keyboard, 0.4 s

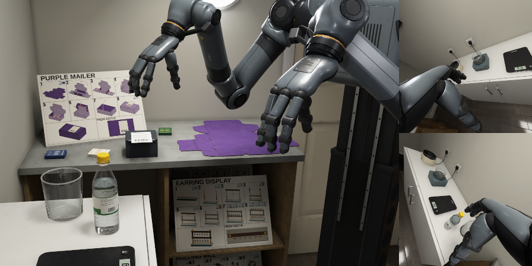R -99 241 1050, 0 100 0, -72 0 -69, 96, tips 17 -13 122, 29 106 123, 6 107 125, -18 107 121. L 157 229 673, 0 100 0, 72 0 69, 96, tips 17 13 122, 29 -106 123, 6 -107 125, -18 -107 121. Base. Camera 1457, 1 33 95, 100 -2 0

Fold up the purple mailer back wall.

R> s1 B 72 -2 -3.1
